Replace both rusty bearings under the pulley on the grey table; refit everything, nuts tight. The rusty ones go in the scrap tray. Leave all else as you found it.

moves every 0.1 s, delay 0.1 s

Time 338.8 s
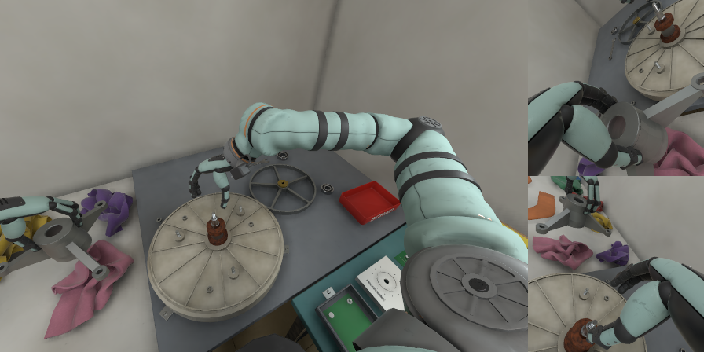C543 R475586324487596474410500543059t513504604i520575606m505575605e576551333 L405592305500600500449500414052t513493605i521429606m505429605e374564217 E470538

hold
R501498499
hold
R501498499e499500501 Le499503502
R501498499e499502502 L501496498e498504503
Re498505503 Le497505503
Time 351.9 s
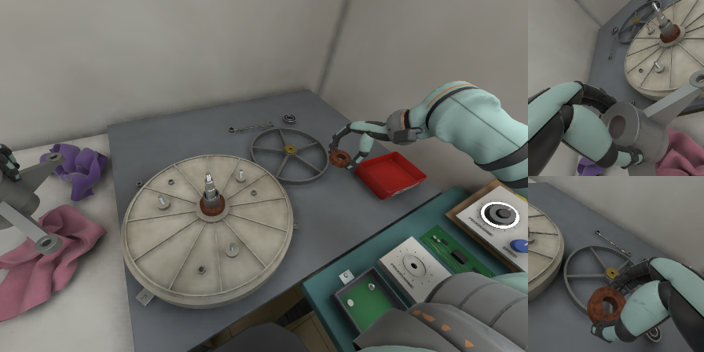C548 R552577337472595488459499591040t512512604i520564605m505564605e628556274 L412564293500600500448500414052t513493605i520428605m506429605e374548211 E470538

Re502483499 Le504491496
Re501484499 L501497498e504492497
Re501485500 Le504492497
R500497498e501485500 L500497498e505492497
Re501483500 Le505491497
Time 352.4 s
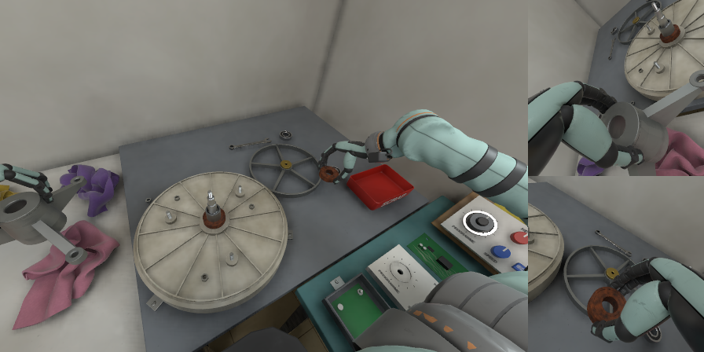C546 R549589343472595488459499591040t512512604i520564605m505564605e626560278 L408576298500600500449500414052t513493605i520428605m506429605e373555213 E470538

Re501484500 Le505491497
Re500486500 L500497498e505492498
R501497499e500486500 L500496499e505491498
Re500489501 Le504493498
Re499493501 Le503495499
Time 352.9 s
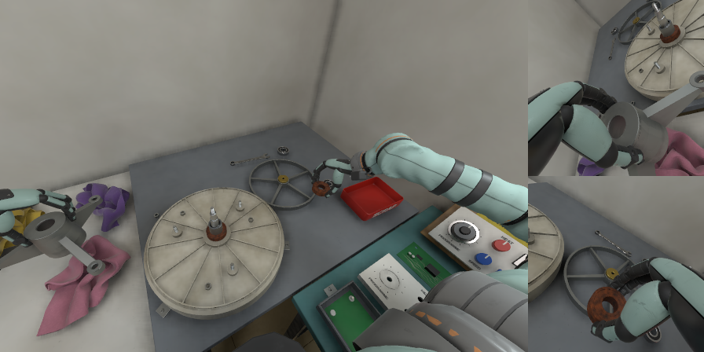C543 R546602348472595488459499591040t512512604i520564605m505564605e624564283 L405588303500600500449500414052t513493605i520428605m506429605e373563216 E470538

Re499496501 Le502496499
L500496499
R500497498
hold
hold
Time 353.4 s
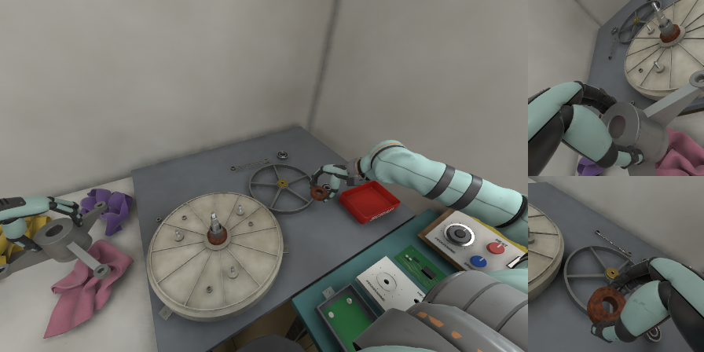C543 R545605349472595488459499591040t512512604i520564605m505564605e623566284 L404592305500600500449500414052t513493605i520428605m506429605e373564217 E470538

hold
R509495501500501500500
R519494505500504500500
R531499510500507500500 L501496498
R540505513500510500500
R548509515501512499500
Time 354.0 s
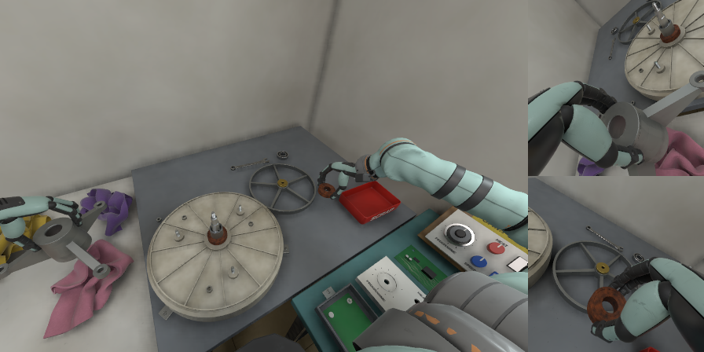C543 R553604352471595489464500593040t512512604i520564605m505564605e624566280 L404592305500600500449500414052t513493605i520428605m506429605e373564217 E470538

R553510517501512499500
R554510518500513499500
R554510518500513499500
R553510518500513499500
R551510517500513499500
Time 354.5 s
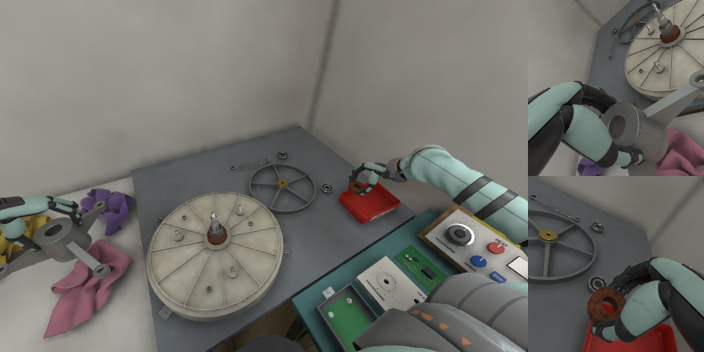C543 R581611362470595496486500599040t512512604i520564605m505564605e625571272 L404591305500600500449500414052t513493605i520428605m506429605e373564217 E470538

R545512514500511499500
R536514511501509499500t503520496i498489498m501491498
R524516508501506499500
R516519505500503499500
R509522502500502499500
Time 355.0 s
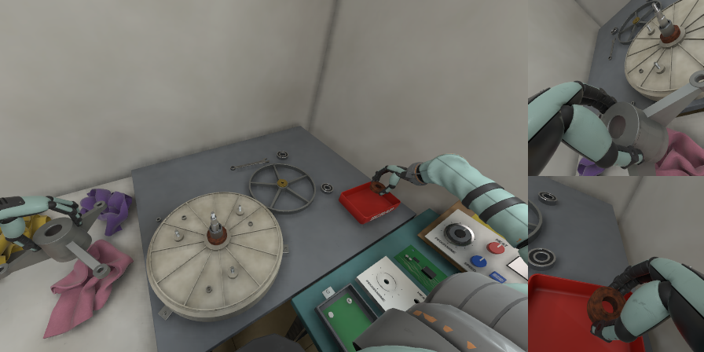C543 R603619370470595501505500600040t513512604i519564605m506564605e624575273 L404591305500600500449500414052t513493605i520428605m506429605e373564217 E470538

R506523501
R504520500
R503517500
R501512499
R500508499t500515498i499491499m500493499
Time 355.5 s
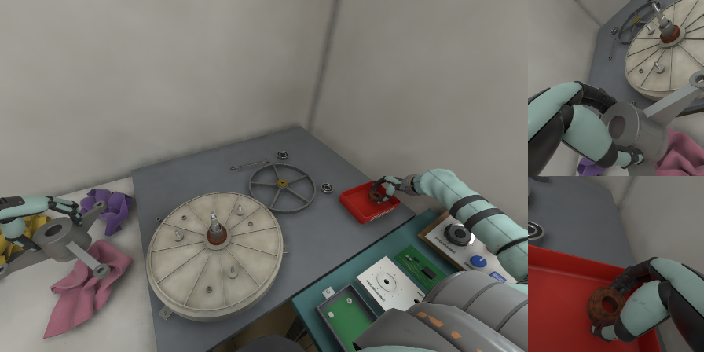C543 R607632372471596501506500600040t514512604i519564605m506564605e621582275 L404591305500600500449500414052t513493605i520428605m506429605e373564217 E470538

R500503499t500505500i500497500m500498500
Rt500499500i500501500m500501500
R500499498t500499500m500502500
Rt500499500i500502500m500502500
Rt500499500i500503500m500503500
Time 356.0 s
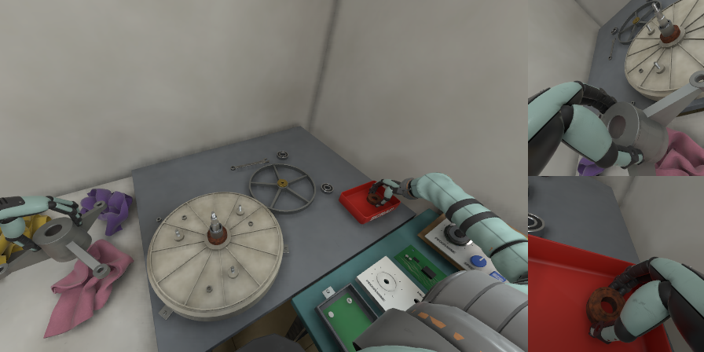C543 R607635372471596502506500600043t514509605i519565605m506565605e620584275 L404591305500600500449500414052t513493605i520428605m506429605e373564217 E470538

R500499499500499500500t500495500i500506500m500508500
Rt500493500i500508500m500513500
R500498499t499495500m499513500
R500495499500501500500t499498500m499510500
R500492499 Lt502462489i499520497m499520495
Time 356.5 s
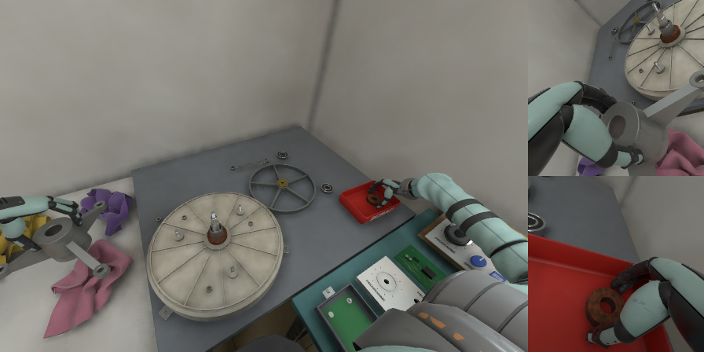C543 R607635372471596502506500600059t513503605i519573606m506576605e620584275 L404591305500600500449500414052t513493605i520428605m506429605e373564217 E470538

R500490499m500498501
R500491499m500495501
R500494499
hold
hold
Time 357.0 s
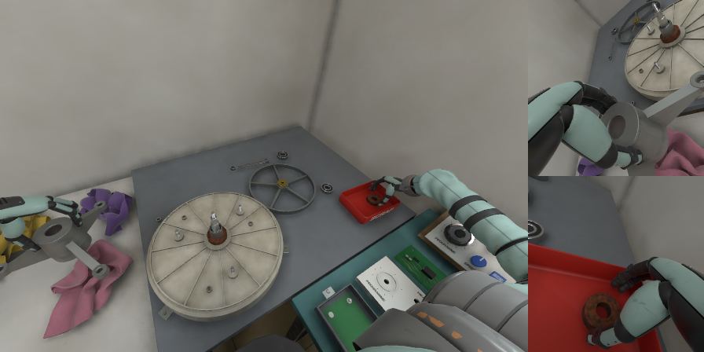C543 R607632372471596502506500600060t513503605i519574605m505576606e621582275 L404591305500600500449500414052t513493604i521429605m505429605e373564217 E470538

hold
R500498498
R500496498t500502500i501498500m500497500
R500486499t500504500i501496500m500495500e500497500
R499474499t500504500i500496500
R495468496500498500500t500504500i500496500m500495500
R488467494500496500500t500504500i500497500
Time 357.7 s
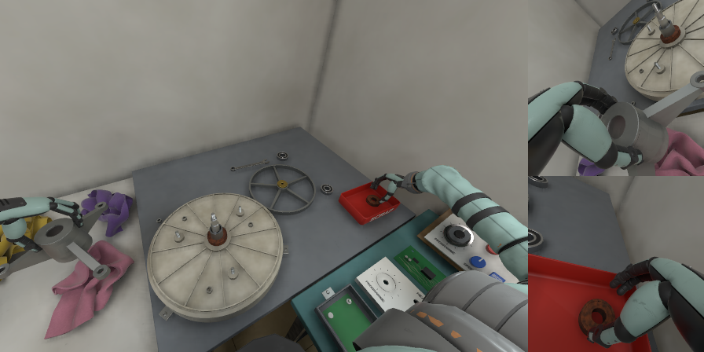C543 R606627372471596502507500600053t513506605i520571605m505571606e622581274 L404592305500600500449500414052t513493604i521429605m505429605e373564217 E470538

R473471490500493500500t500501500i500499500m500499499
R459478485500490500500t500507500i500496500m500496499
R450483481500487501500t500501500i500499500m500499500
R445485479500485501500t500508499i500496499m500496499
R442486478500485501500t500499500i500501500m500501500
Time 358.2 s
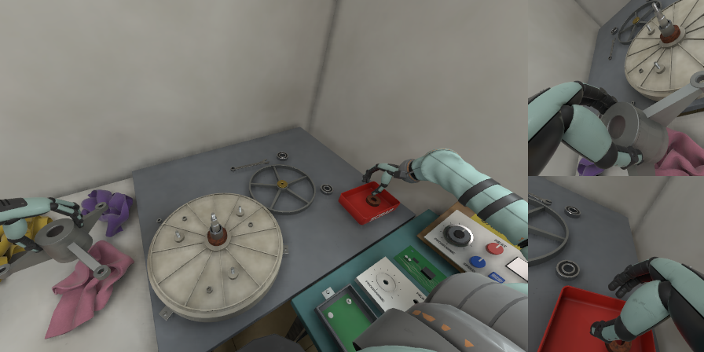C543 R589614366471596498491500600043t513511605i520567606m505567605e625573273 L404592305500600500449500414052t513493604i521429605m505429605e373564217 E470538

R442487478500485501500m500502500
R442487478500484501500
R442486479500484501500
R442486479499485501500e493490526
R442486478499485501500
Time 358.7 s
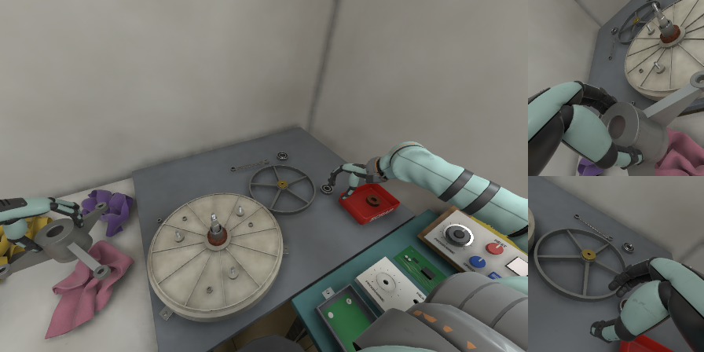C543 R557607354473596490463500593044t513511605i520568605m505568605e624567280 L404592305500600500449500414052t513493604i521429605m505429605e373564217 E470538

R442486478500485501500
R442486478500484501500
R442486479500484501500e478483541
R443486479500485501500e472499542
R443485479500485501500e466514543
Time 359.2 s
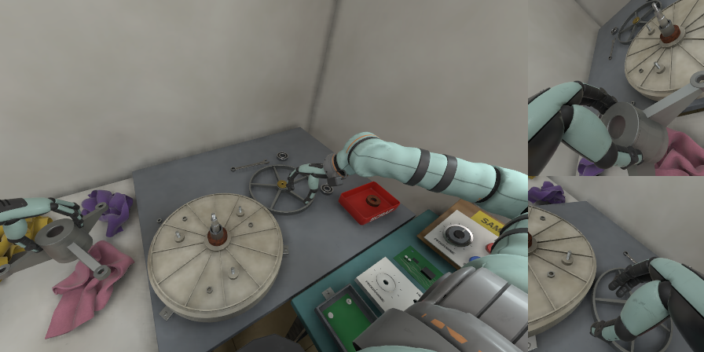C543 R525600343478596482438500578045t513511605i520568605m505568605e616557299 L404592305500600500449500414052t513493604i521429605m505429605e373564217 E470538

R443485479500485501500e459525543
R442486478500485501500e449527543
R441485478500485501500e444523540
R442485478500485501500e440517535
R446489480500486501500e442513528
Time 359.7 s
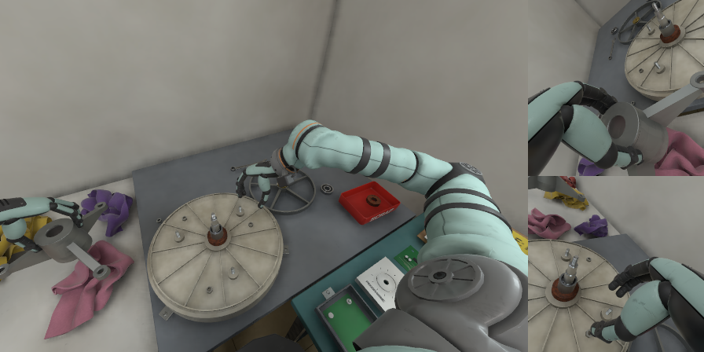C543 R494593331484596476418501558045t513511605i520568605m505568605e592568322 L404592305500600500449500414052t513493604i521429605m505429605e373564217 E470538

R459503484500489501500e456517515 Lt504462489
R474518489500493501500
R489529494
R498536497501499501500
R501535499
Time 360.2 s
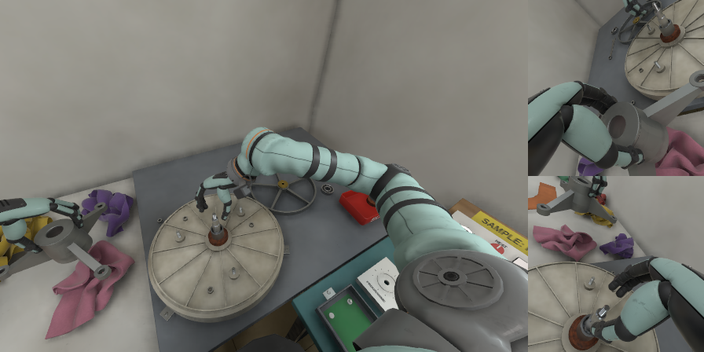C543 R475600324488596473410501543045t513511605i520568605m505568605e574578329 L405592305500600500449500414052t514493604i521428605m505429605e374564217 E470538

R501531499
R501524500500500500500
R500516499t500503500i500497500m500498500
R501507499t500505500i500495500m500495500
R501501499t500505500i500495500
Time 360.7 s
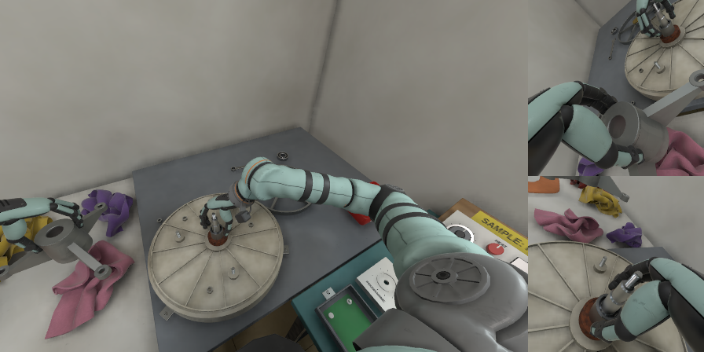C543 R475615325487596474410500543044t513511605i520567606m505568605e575588324 L404592305500600500449500414052t514493604i521428605m505429605e374564217 E470538

Rt500505500i500494500m500495500
Rt500505500i500494500m500496500
Rt500505500i500494500m500496500
Rt500505500i500494500m500496501 Lt502462489m500519495
Rt500499499i500499499m500496500
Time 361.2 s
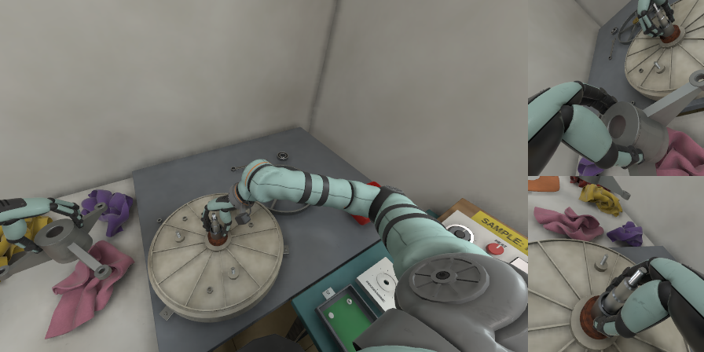C543 R475616325487596474410500543029t513518605i520559606m505560605e575588324 L404592305500600500449500414052t514493604i521428605m505429605e373564217 E470538

Rt500503499i499497499m500499500
Rt501511498i499494499m500497499
Rt501518496i499491498m500495498
Rt501516497i499492498
Ri499492498
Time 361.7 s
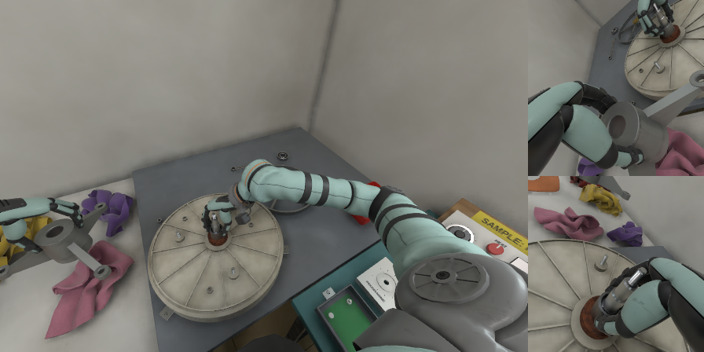C543 R475616325487596474410500543026t513519604i520557606m505558605e575588324 L404592305500600500449500414052t514493604i521428605m505429605e373564217 E470538

hold
hold
hold
R501498499
R501495499
R501490499
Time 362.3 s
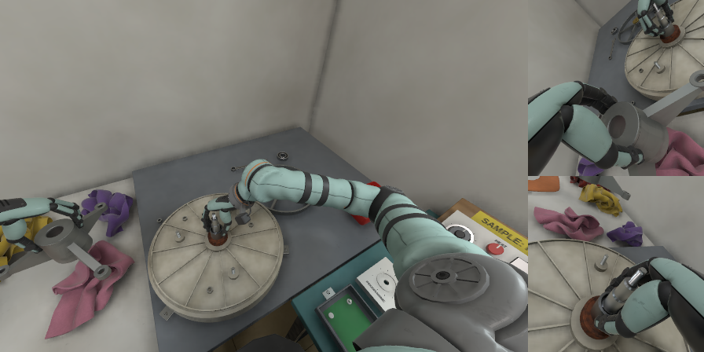C543 R475616325487596474410500543026t513519605i521557606m505558605e575588324 L404592305500600500449500414052t514493604i521428605m505429605e373564217 E470538

R501483499
R501476499
R501472499t502516496i498491498m500494498e496487508
R501470499t502517495m500493497
R501469499t502519495i498489497m500492497
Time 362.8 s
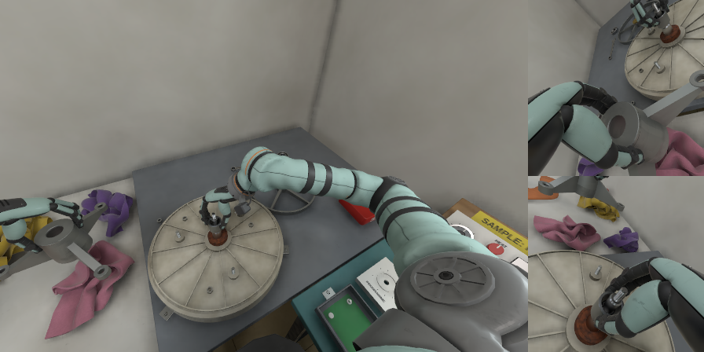C543 R475606324487596474410500543026t513519605i521557606m505558605e574582327 L404592305500600500449500414052t514493604i521428605m505429605e373564217 E470538

R501469499t502520495 Lt501462489
R501472499
R501476499
R501485499
R501494499
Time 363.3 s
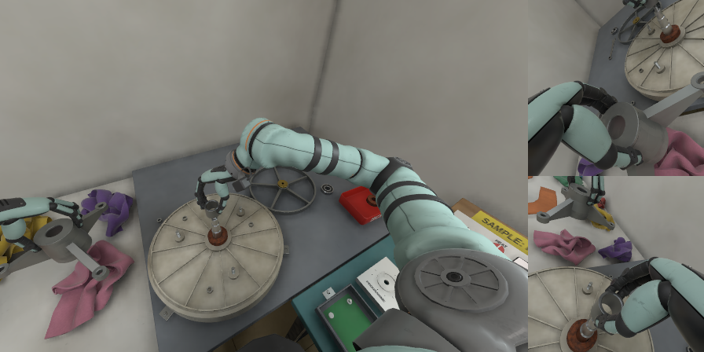C543 R475591324487596474410500543026t513520605i520557606m505558605e573572331 L405592305500600500449500414052t512493604i521429605m505429605e373564217 E470538

hold
hold
R501499508
R501499519 Lt504461490i497520497
R501504530
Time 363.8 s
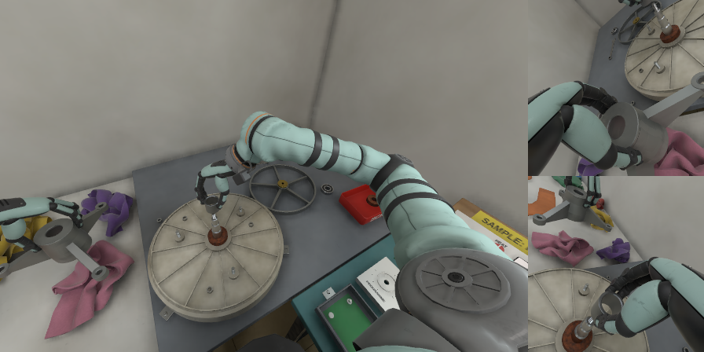C543 R475590327487596474410500543026t513520605i520557606m505558605e573571331 L405592305500600500449500414052t512493604i521429605m505429605e373564217 E470538

R500511540e494511498
R500514546e491514498
R501517547
R501520538
R501523526
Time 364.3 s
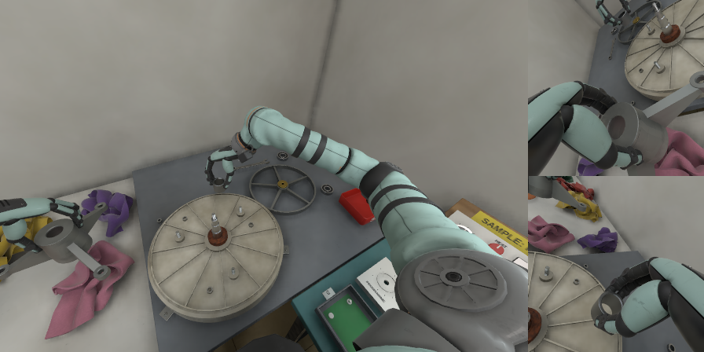C543 R475598351488595473409500543026t513520605i520557606m505558605e569576330 L405592305500600500449500414052t513493604i520429605m505429605e374564217 E470538

R501526515
R501528507
R501528502
R501527499
R501523499
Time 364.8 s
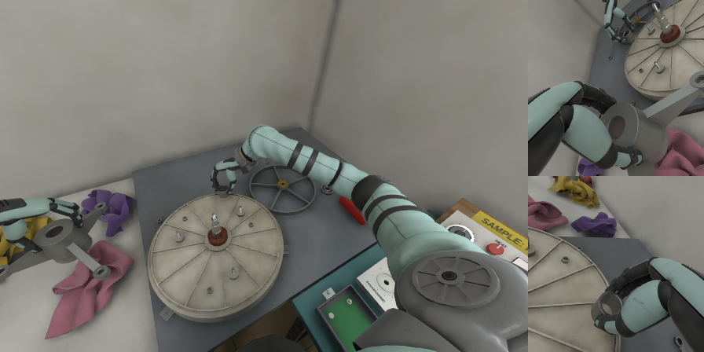C543 R475614357487596473410500543026t513520605i520557606m505558605e567584328 L405592305500600500449500414052t513493604i520429605m505429605e373564216 E470538

R500517499
R500512499
R501508499t501515496i499491498m500494498
R501503498t500505499i500497499m500498499
Rt500499500i500501500m500501500
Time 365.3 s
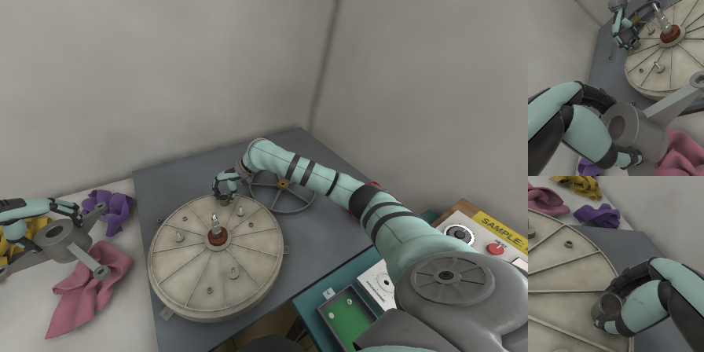C543 R475623357487596474410500543026t513519605i521557606m505559605e566589325 L405592305500600500449500414052t513493604i520429605m505429605e374564216 E470538

R501499499t500499500i500501500m500501500
Rt500499500i499502500m500502500
Rt500498500i499502500m500502500
R501497499t500495500i499507500m500506500
R501492499t500492499i500509499m500508500
R501487499t500494499m500505500
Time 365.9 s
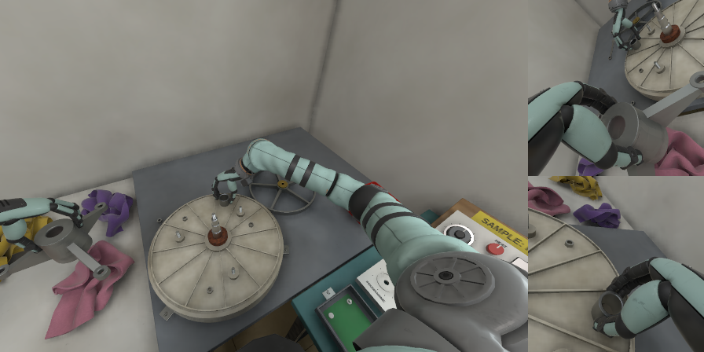C543 R475623357487596474410500543034t513516605i520562606m505563605e566589325 L404592305500600500449500414052t513493604i520429605m505429605e374564217 E470538

R501490499t500497500i500503500
hold
hold
hold
R501488499t500495500i500505500m500506500
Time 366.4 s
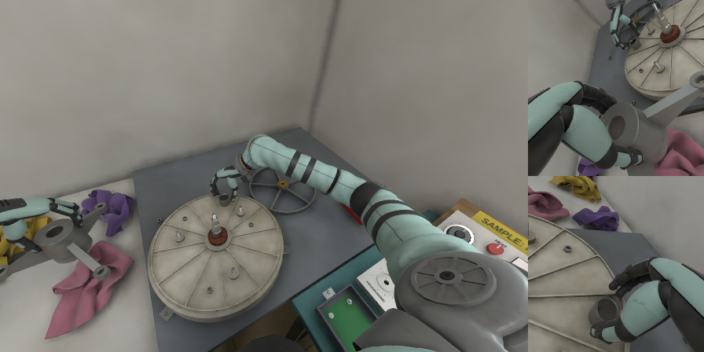C543 R475620357487596474410500543045t512510605i520568606m505568605e567587326 L404592305500600500449500414052t513493604i520429605m505429605e373564217 E470538

R501475499t500491500i500509500m500510500
R501465499
R501457497
R500453487
R501454476e503480507
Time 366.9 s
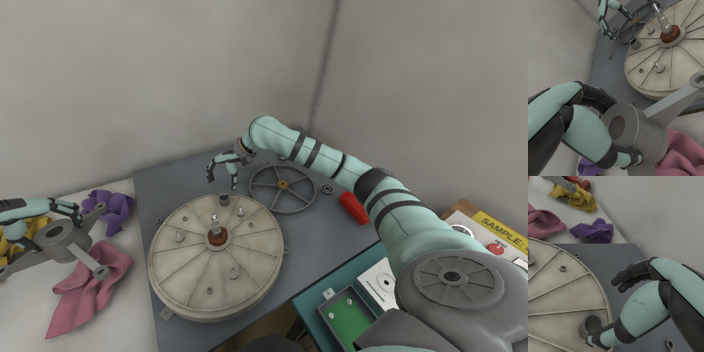C543 R475603356487596474410500543063t512502605i520577606m505577605e567580329 L405592305500600500449500414052t513493604i520429605m505429605e373564216 E470538

R501466461
R501481450
R502490447
R502497450
R501511463
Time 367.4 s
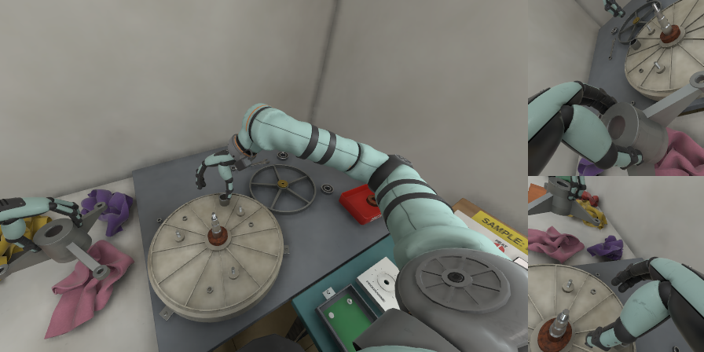C543 R475590333487596475410500543064t512501605i520577606m505577605e572571331 L405592305500600500449500414052t513493604i520429605m505429605e373564217 E470538

R500524479
R501531490e501525491
R501534497e502527489
R501535499e502525488
R501534498e502524488
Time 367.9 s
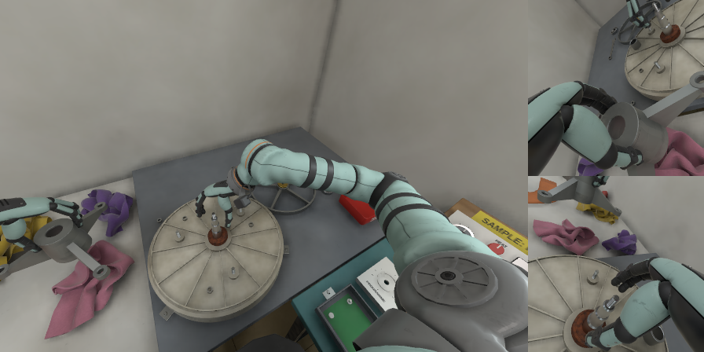C543 R475606325487596474410500543064t512501605i520577606m505577605e574581327 L404592305500600500449500414052t513493604i520429605m505429605e374564217 E470538

R501531498
R501526499
R501519500
R501514499t500502500i500499500m500497500
R501507499t500504500i500496500m500495500
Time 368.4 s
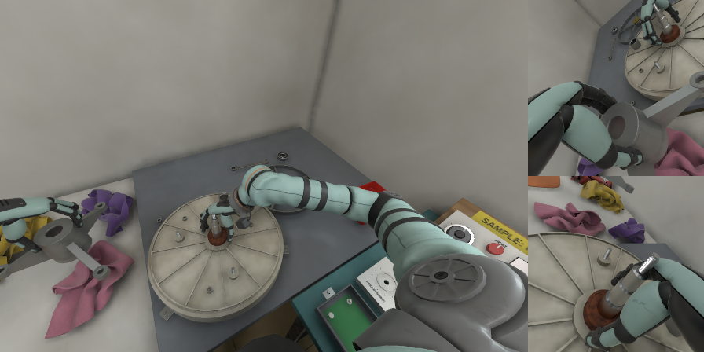C543 R475621325487596473410500543064t512501605i520577606m505577605e575591322 L404592305500600500449500414052t513493604i520429605m505429605e373564217 E470538

Rt500504500m500495500
Rt500504500i500496500m500495500
Rt500504500i500496500m500495500
Rt500504500i500496500m500495500
Rt500504500i500496500m500495500
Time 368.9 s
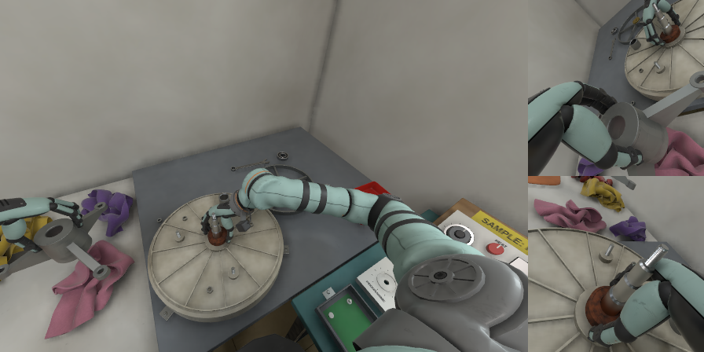C543 R475622325487596474410500543051t513507605i520571606m505570605e575592321 L404592305500600500449500414052t513493604i520429605m505429605e373564217 E470538

Rt500499500i500496500m501500500
Rt500499500i500496500m500501500
Ri500495500
Rt500503500i500499500m500498500
Rt501511499i500496499m500494499
Rt501519498i499492499m500491498
Rt501520498i499491499m500491498
Rt501520497i499488498m500489498
hold
R501498499
R501495499t501520497
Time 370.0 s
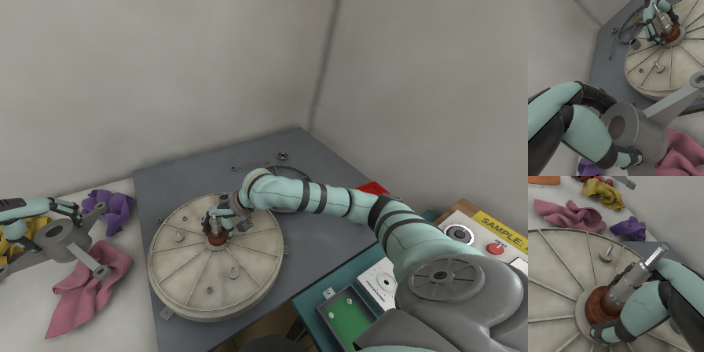C543 R475622325487596474410500543045t513509604i520566605m506567605e575592321 L404592305500600500449500414052t513493604i520429605m505429605e373564217 E470538

R501491499
R501485499
R501479499
R501475499
R501472499
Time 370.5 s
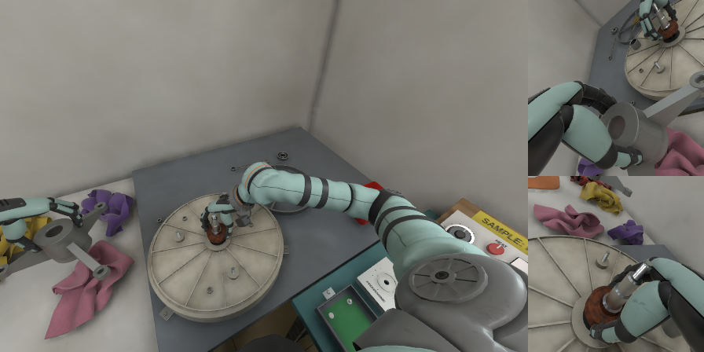C543 R475617324487596474410500543045t512509604i520566605m506567605e575589323 L405592305500600500449500414052t513493604i520429605m505429605e373564217 E470538

R501471499
R501471499
R501471499e496485508
R501471499e495486507
R501473499t503520497
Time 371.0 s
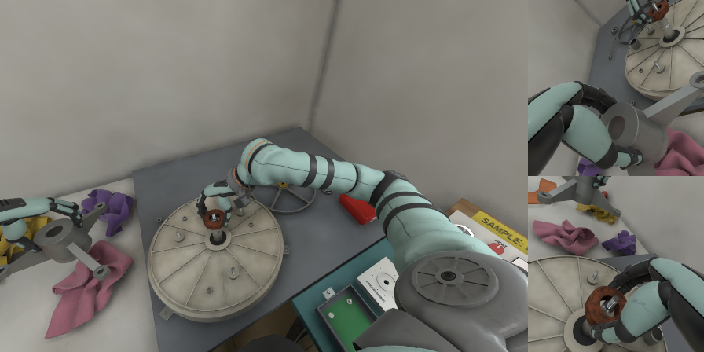C543 R475602324487596474410500543045t512509604i520566605m506567605e574579328 L405592305500600500449500414052t513493604i520429605m505429605e373564217 E470538

R501477499
R501486499
hold
hold
hold
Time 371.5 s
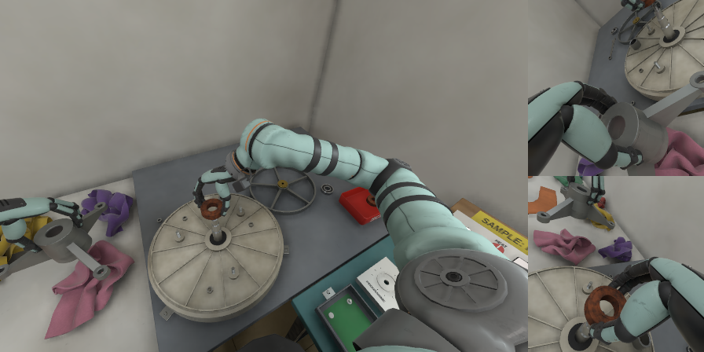C543 R475593325487596474410500543045t513509605i520566605m506566605e573573330 L405592305500600500449500414052t513493604i520429605m505429605e374564217 E470538

R510496502500503500500
R521496506500506500500
R534501510500509500500
R545506513500512500500
R552509516500514500500e551491472
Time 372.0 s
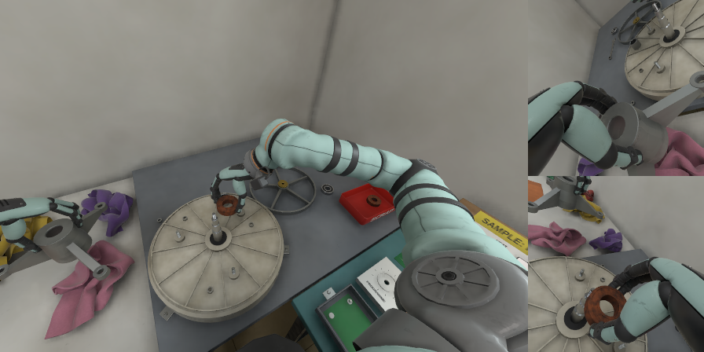C543 R486593328485596475415500553045t513509605i520566605m506566605e582571327 L405592304500600500449500414052t513493604i520429605m505429605e374564216 E470538

R556511517500515500500e551486466
R557511518500516499500e551479462
R557511518500517499500
R557512518500517499500
R557512518500516500500e529478461
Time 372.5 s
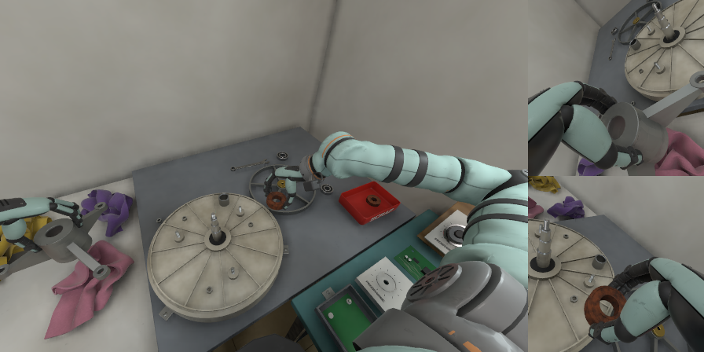C543 R516600339478596481435500576045t513509605i520566605m506566605e610560307 L404592305500600500449500414052t513493604i520429605m505429605e373564217 E470538

R557511518500516500500e525500461
R558511518500516499500t500521497e522515461
R558511518501516499500
R558511518501517499500
R558512518500517499500
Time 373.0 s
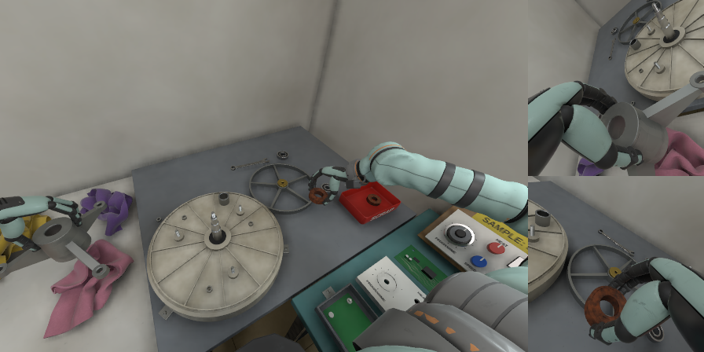C543 R547606349473596489460500592045t512509605i520566605m506566605e623560285 L404591305500600500449500414052t513493604i520429605m505429605e373564217 E470538

R558512518500517499500
R558511518500517500500
R557512517500517500500
R550513515500515499500
R542514513500512499500
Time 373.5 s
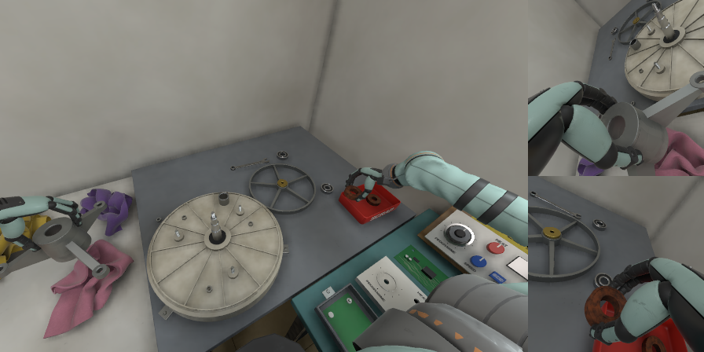C543 R578614360470595497490500599045t512509605i520566605m506566605e626566272 L404591305500600500449500414052t513493604i520429605m505429605e373564217 E470538

R531517509500509499500
R520521505501505500500
R512524502501503500500
R507524501
R505522500
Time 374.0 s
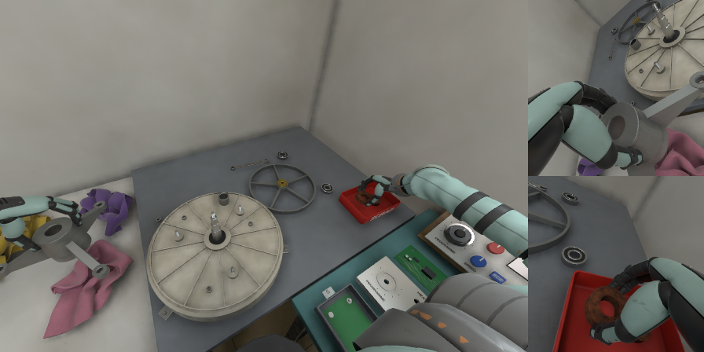C543 R591626364471596501502500600045t512509605i520566605m506566605e625573270 L404591305500600500449500414052t513493604i520429605m505429605e373564217 E470538

R503519499
R502514499t503521497i499490499
R500509499t502516498i499492499m500492498
R500504498t500505500i500497500m500497500
Rt499500500i500501500m500501500
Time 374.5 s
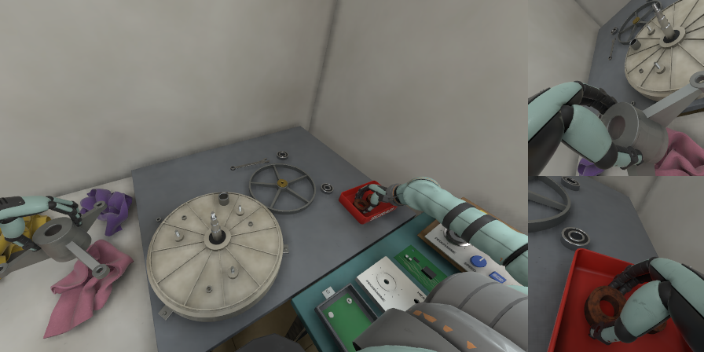C543 R592635364471596501502500600045t513508605i520566605m506566605e623579271 L404591305500600500449500414052t513493604i520429605m505429605e373564217 E470538

Rt499499500m500502500
Rt500499500i500502500m500502500
Rt500498500i500503500m500503500
R500498500500499500500t500495500i500507500m500508500
Rt500493500i500509500m500512500
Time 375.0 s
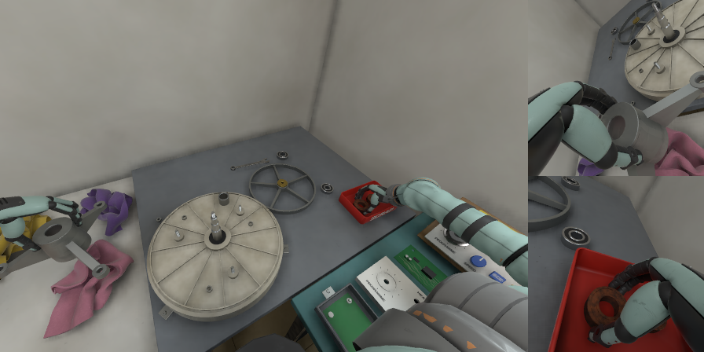C543 R592635364471596501502500600051t512505605i521569605m506569605e623579271 L404591305500600500449500414052t513493604i520429605m505429605e373564217 E470538

R500498499500500500500t500496500m499511500
R500495498m499506500
R500492498
R500491499m500498500
R500491499
